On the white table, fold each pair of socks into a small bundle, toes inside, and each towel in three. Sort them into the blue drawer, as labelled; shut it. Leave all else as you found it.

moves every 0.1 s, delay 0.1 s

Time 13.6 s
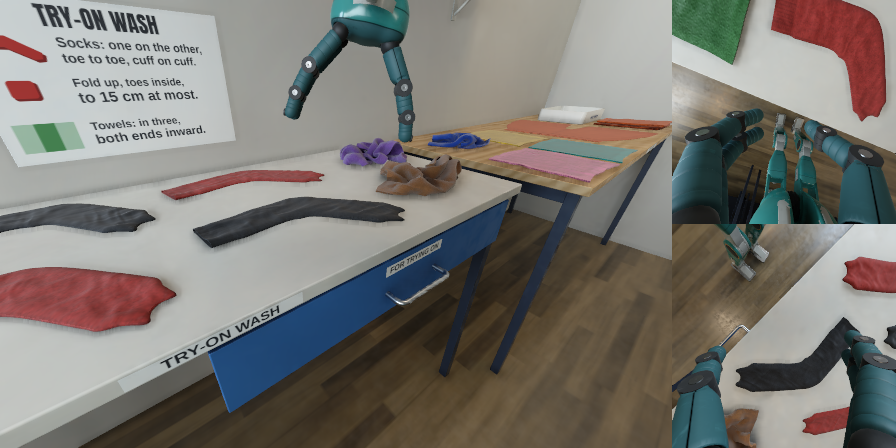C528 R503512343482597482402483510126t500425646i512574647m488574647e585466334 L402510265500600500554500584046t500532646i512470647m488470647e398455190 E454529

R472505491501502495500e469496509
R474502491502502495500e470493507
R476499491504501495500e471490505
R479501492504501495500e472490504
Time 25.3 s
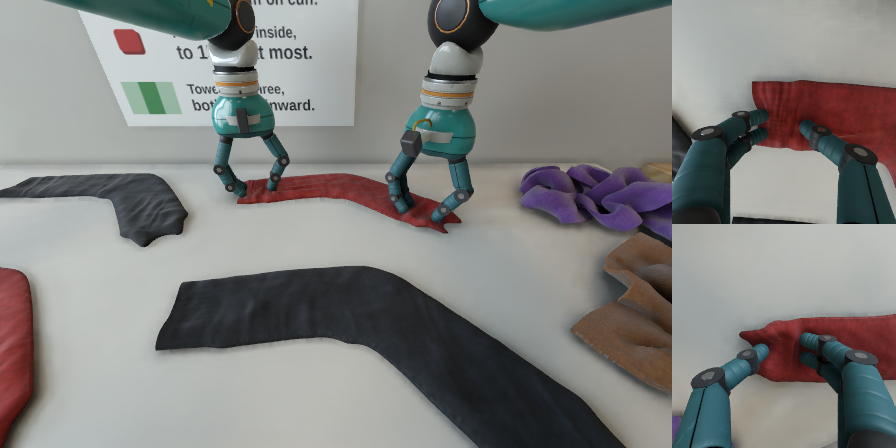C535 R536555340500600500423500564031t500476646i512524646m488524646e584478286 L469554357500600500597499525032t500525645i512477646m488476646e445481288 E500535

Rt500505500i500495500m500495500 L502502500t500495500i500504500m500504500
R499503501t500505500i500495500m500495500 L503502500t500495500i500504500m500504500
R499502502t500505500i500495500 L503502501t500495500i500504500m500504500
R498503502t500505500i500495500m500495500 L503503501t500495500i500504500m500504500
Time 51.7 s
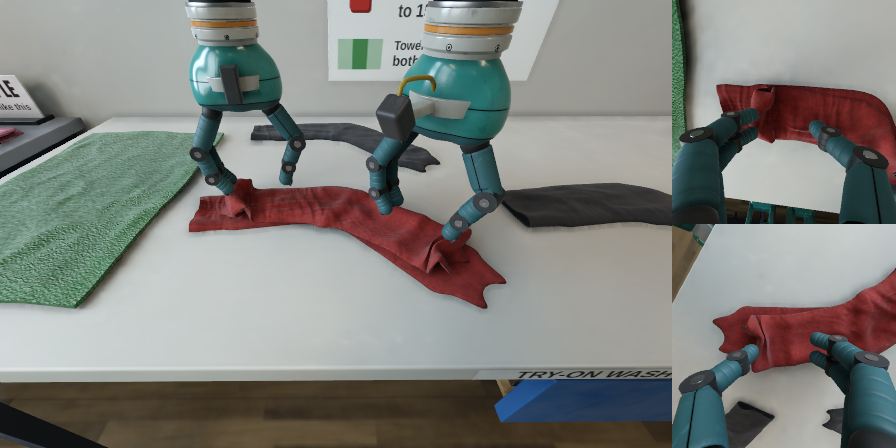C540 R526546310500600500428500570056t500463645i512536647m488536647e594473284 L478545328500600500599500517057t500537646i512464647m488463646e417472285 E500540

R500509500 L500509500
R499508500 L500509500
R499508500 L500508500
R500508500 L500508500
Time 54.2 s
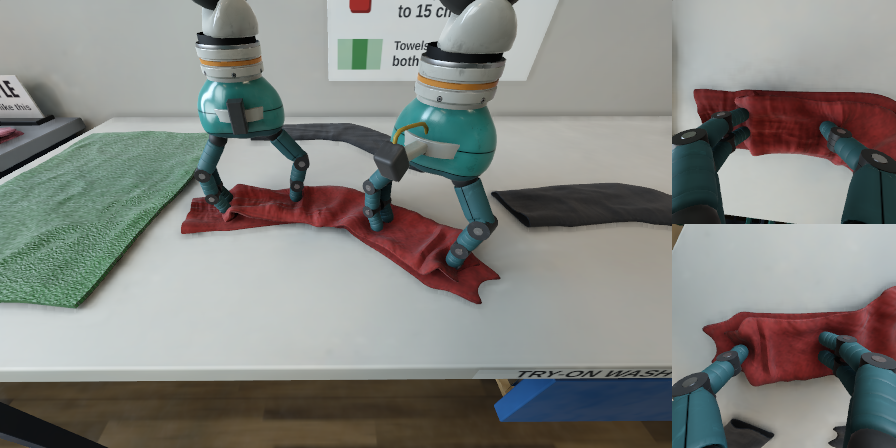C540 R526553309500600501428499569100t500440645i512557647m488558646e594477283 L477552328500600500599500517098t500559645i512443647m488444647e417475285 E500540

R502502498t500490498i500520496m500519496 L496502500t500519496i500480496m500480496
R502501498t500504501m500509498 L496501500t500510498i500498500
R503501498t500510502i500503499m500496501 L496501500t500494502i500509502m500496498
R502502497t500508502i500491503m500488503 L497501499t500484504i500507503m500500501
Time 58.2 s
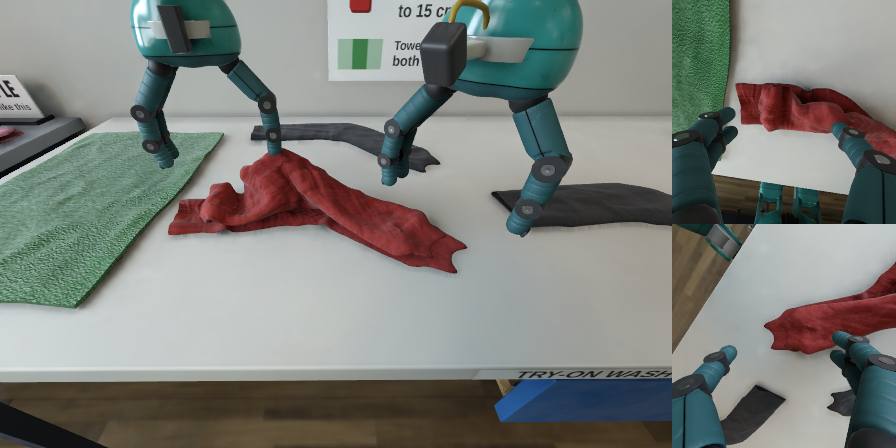C540 R530535306500600500428500570105t500438645i512560647m488561647e600467282 L469534326500600500599500517106t500562646i512439647m488439646e409465282 E500540

hold
hold
R499501500500499500500t500505500i500496500m500496500
R498501501500498500500t500513500i500488500m500488500
R498502502500497500500i500488500
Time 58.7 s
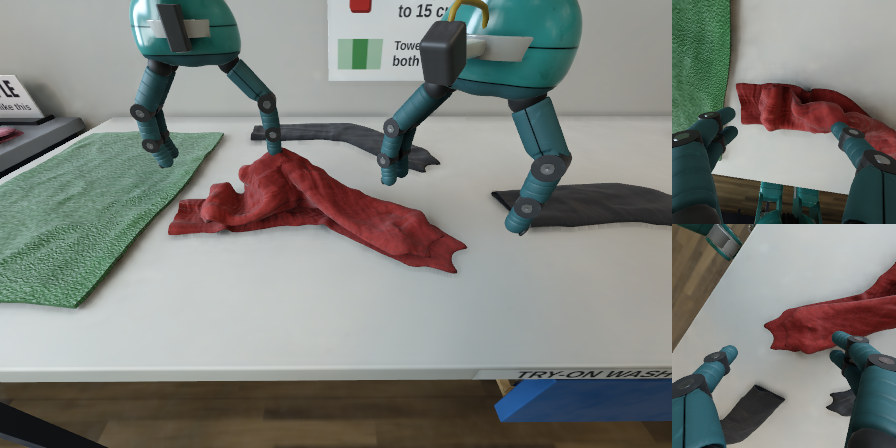C540 R530535306500600500427500568097t500443646i512557647m488557647e599468282 L469534326500600500599500517106t500562646i512439647m488439646e409465282 E500540

R498502503500497500500t500509500i500488500m500489500
R498503503500497500500t500504500i500488500m500488500
R498504503500496500500t500503500i500488500m500488500
R499505503500495500500t500505500i500488500m500488500
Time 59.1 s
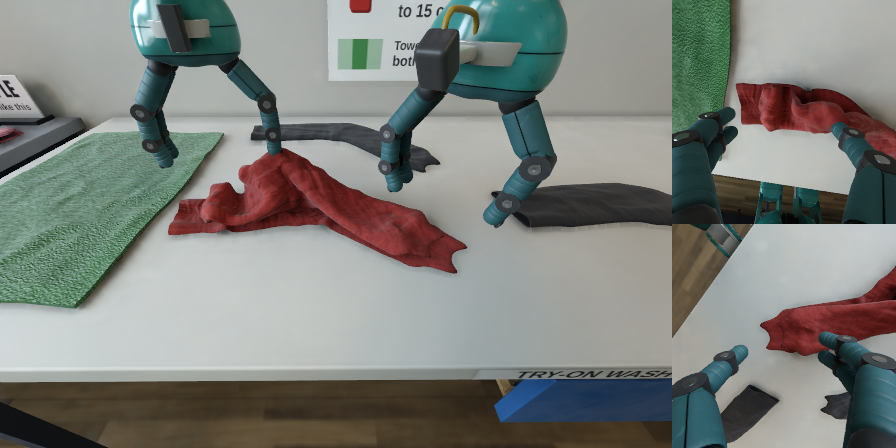C540 R529536307500600500424500564073t500451646i512542647m488542647e598468283 L469534326500600500599500517106t500562646i512439647m488439646e409465282 E500540

R498505503500495500500t500508500i500489500m500488500
R498506503500495500500t500509500i500495500m500495500
R498507502499495500500t500509500i500495500m500495500
R498508502499495500500t500501500i500499500m500499500
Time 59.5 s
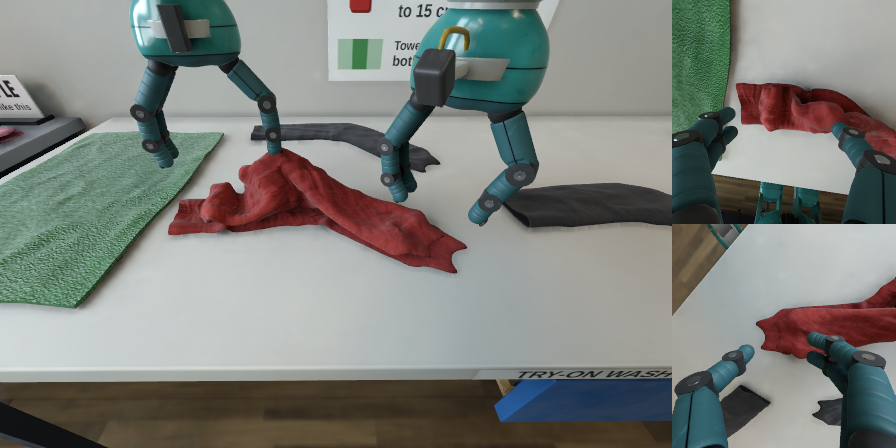C540 R528539308500600499418500558054t500462646i512532647m488533647e597470283 L469534326500600500599500517106t500562646i512439647m488439646e409465282 E500540

R498508502500495500500t500506499i500493499m500492499
R499508501500495500500t500503500i500498500m500498500
R500509500500495500500t500505500i500499500
R500510500t500502500i500501500m500501500
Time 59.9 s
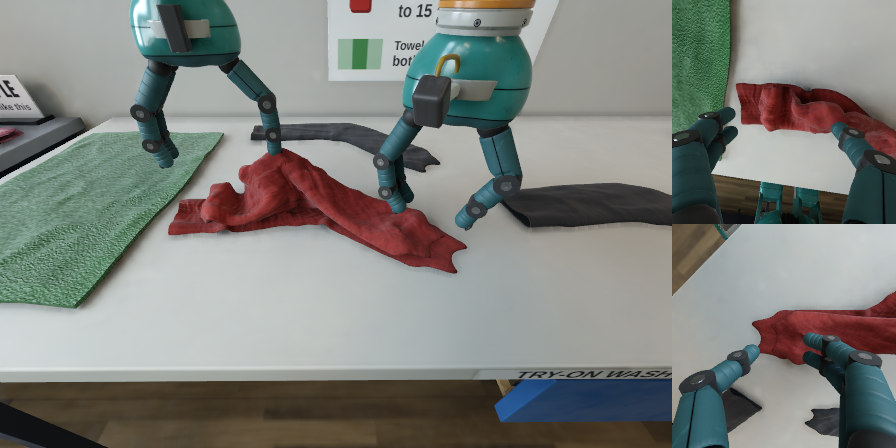C540 R528543309500600499415500552047t500465645i512529646m488529647e596472283 L469534326500600500599500517106t500562646i512439647m488439646e409465282 E500540

R500510500500498500500t500509499i500494499m500494499
R500509500t500503500i500501500m500501500
R500509501
R500509501
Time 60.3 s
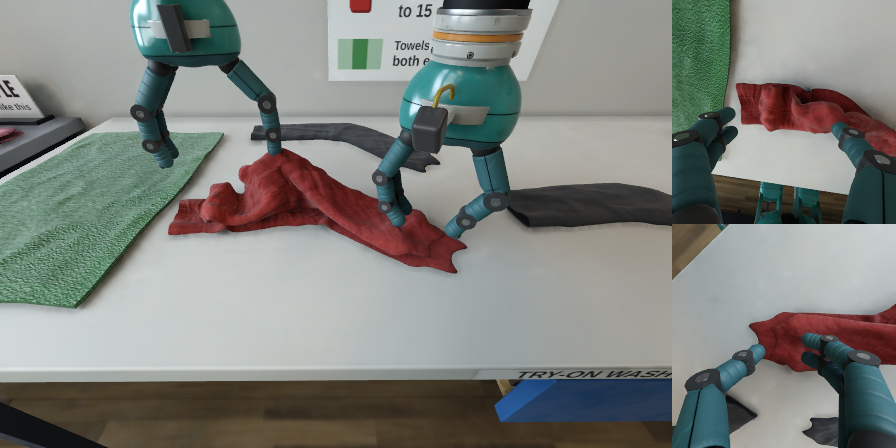C540 R528547309500600499414501551043t500469645i512529646m488529647e595474283 L469534326500600500599500517106t500562646i512439647m488439646e409465282 E500540

R500509500
R500509499
R500508500e499501501
hold
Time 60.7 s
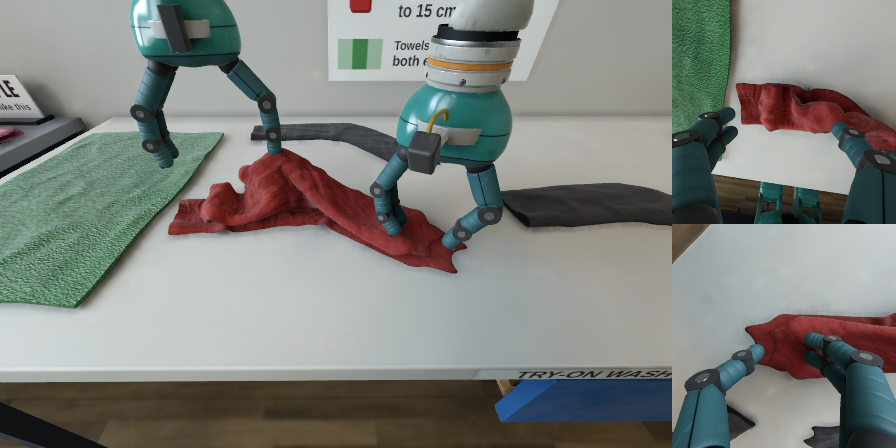C540 R528551309500600499414501551044t500469645i512530646m488530647e595476283 L469534326500600500599500517106t500562646i512439647m488439646e409465282 E500540

R500501500
hold
hold
hold
R500501500
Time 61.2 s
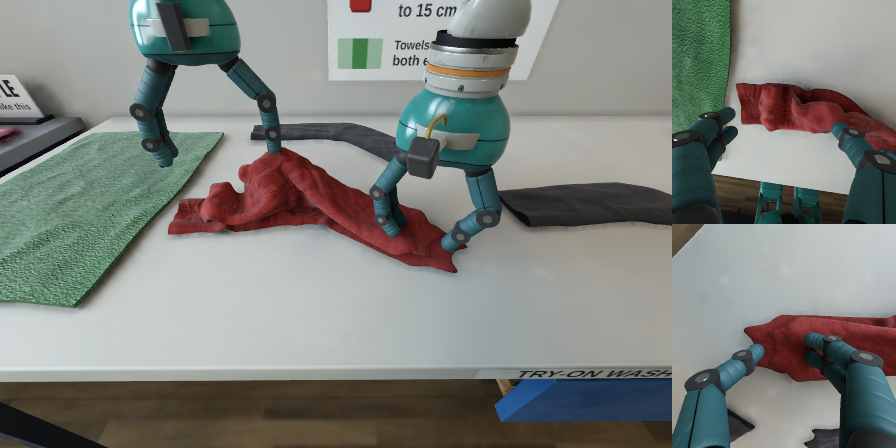C540 R528551309500600499414500551044t500469645i512530646m488530647e595475283 L469534326500600500599500517106t500562646i512439647m488439646e409465282 E500540

R500502500
R499503500
R499503500
R500503500
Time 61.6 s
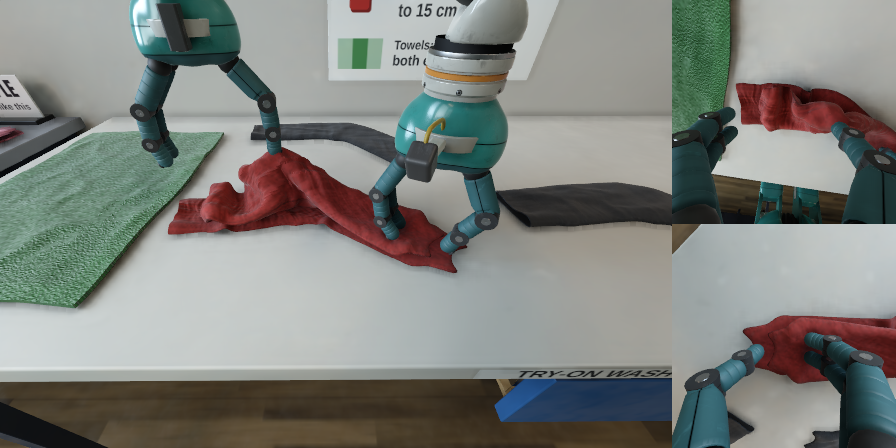C540 R527552309500600499414501551044t500469645i512530646m488530647e595476283 L469534326500600500599500517106t500562646i512439647m488439646e409465282 E500540

R500504500
R500504500
R500504500
hold
Ri500501501
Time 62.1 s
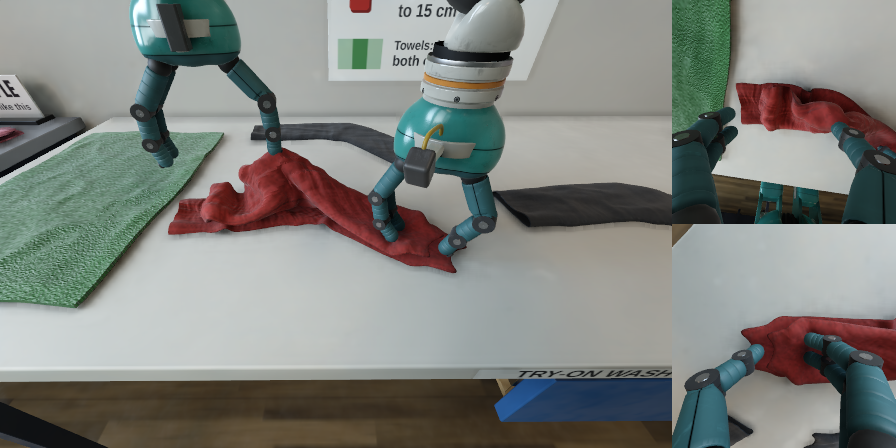C540 R527553309500600500414500551043t500469645i512529646m488529646e595477283 L469534326500600500599500517106t500562646i512439647m488439646e409465282 E500540

Rm500502501
Ri500502501
hold
Rm500503501
hold
Rt500505500i500496501m500496501
R500503500
R499503501i500496500m500496500
R499503501t500505500i500495500m500495500
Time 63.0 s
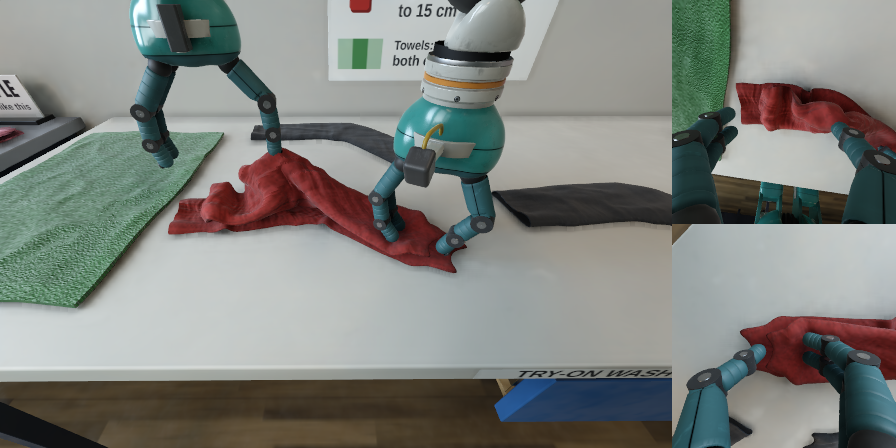C540 R527552309499600500414499551037t500473645i512527647m488527647e594477284 L469534326500600500599500517106t500562646i512439647m488439646e409465282 E500540

R499503501t500505500i500495500m500495500
R499503501
R499503501t500505500i500495500m500496500
R499503501t500504500i500496500m500496500
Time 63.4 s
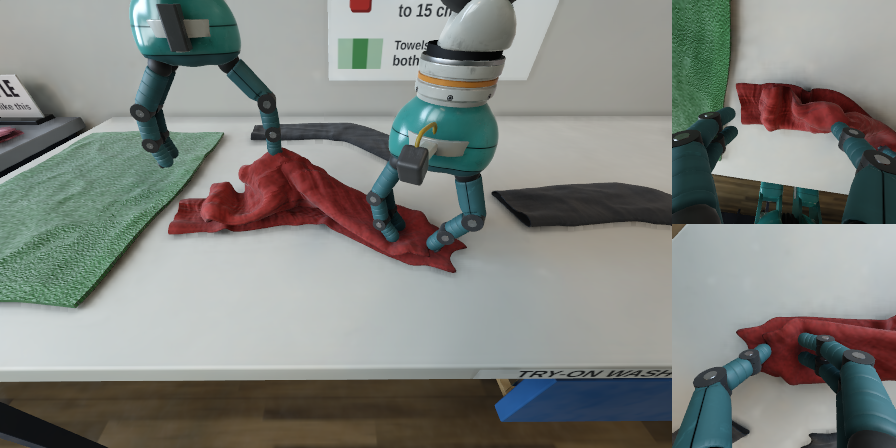C540 R526552310500600500414500551027t500478645i512522646m488522646e593477284 L469534326500600500599500517106t500562646i512439647m488439646e409465282 E500540

R499503501t500504500i500496500m500496500
R499503501t500505500i500496500m500496500 L500500500
R499503501i500496500
R499503501t500505500m500497501
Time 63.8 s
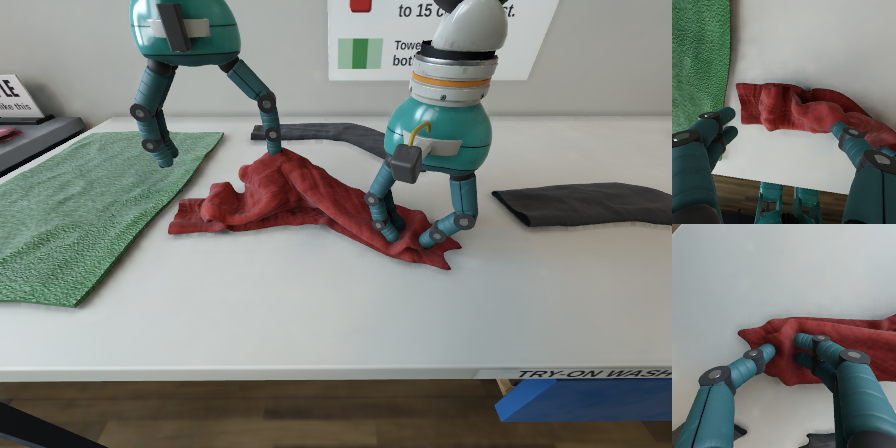C540 R525553311500600500414500551018t500483645i512518646m488518646e592477284 L469534326500600500599500517106t500562646i512439647m488439646e409465282 E500540

R499503501t500505500i500497501m500497501
R499503501t500505500i500497501m500497501
R499503501t500505500i500497501m500497501
R499503501t500505500i500496501m500497501
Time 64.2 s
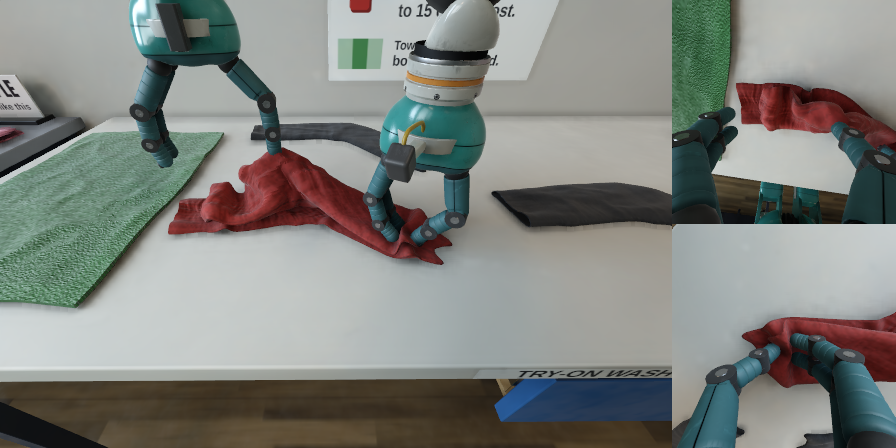C540 R524553311500600500414500550008t500488645i512513646m488514646e591477285 L469534326500600500599500517106t500562646i512439647m488439646e409465282 E500540

R499503500t500505500i500496501m500496501
Rt500505500i500496501m500496501
Rt500506499i500495500m500495500
Rt500507499i500494500m500494500
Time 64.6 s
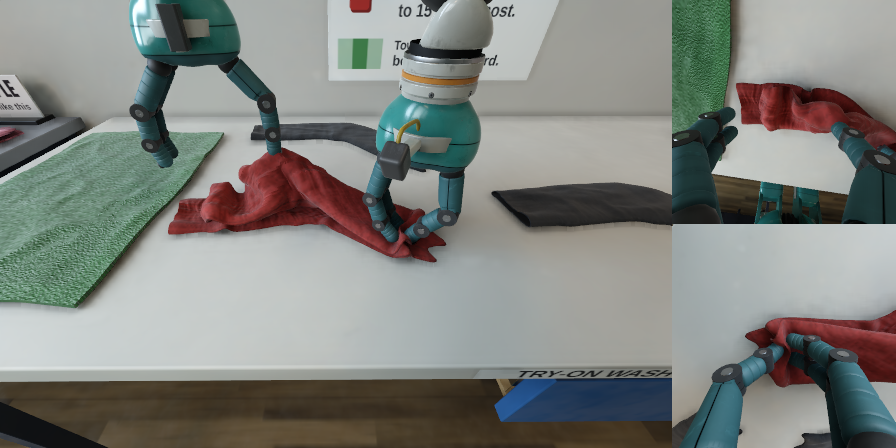C540 R523552312500600500414500551001t500491647i512510647m488510647e591477285 L469534326500600500599500517106t500562646i512439647m488439646e409465282 E500540

Rt500502499i500494500m500497500
Rt500508497i500495498m500495498
Rt500518491i500487494m500487494
Rt500526485i500481490m500481490
Rt500528484i500480490m500479490
Rt500527484i500480490
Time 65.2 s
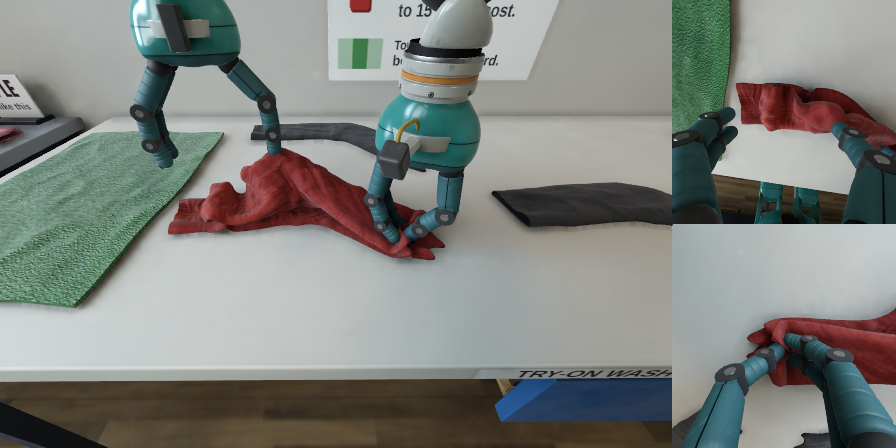C540 R523552312500600500414500551000t500493646i512507647m488509647e591477285 L469534326500600500599500517106t500562646i512439647m488439646e409465282 E500540

hold
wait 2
L501497500
L503494499
L505491498
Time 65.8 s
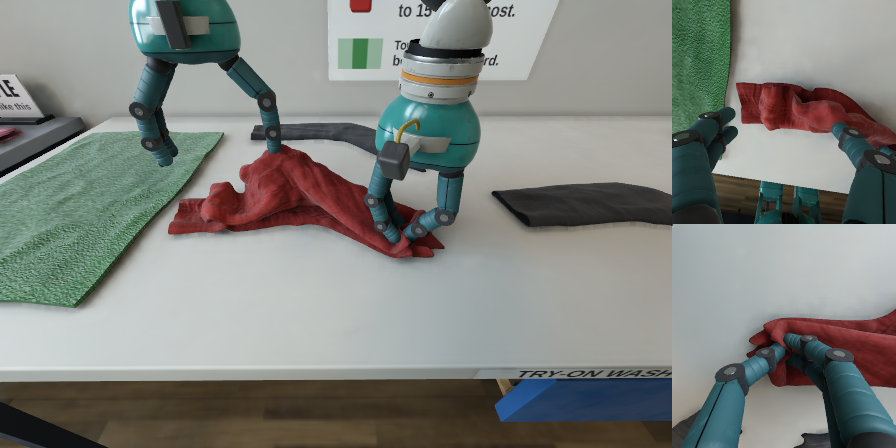C540 R523552312500600500414500550000t500493646i512507647m488509647e591477285 L470532326500600500599500517106t500562646i512439647m488439646e409464282 E500540

L506491497
L507490497
L508489497
L509487497
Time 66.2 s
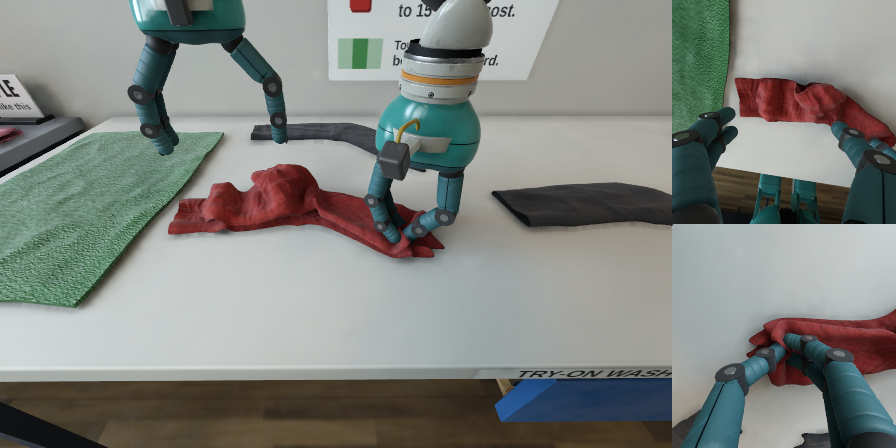C540 R523552312500600500414500550000t500493646i512507647m488509647e591477285 L473527324500600500599500517106t500562646i512439647m488439646e410462283 E500540

L509487497
L509488497
L509489497
L509490498
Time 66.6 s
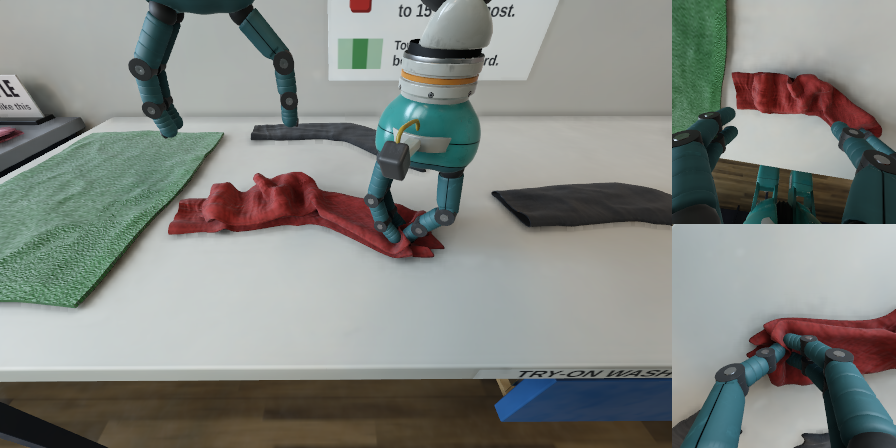C540 R523552312500600500414500550000t500493646i512507647m488509647e590477285 L476522323500600500599500517106t500562646i512439647m488439646e412460284 E500540

L508492498
L507494498
L506495499
L503496500
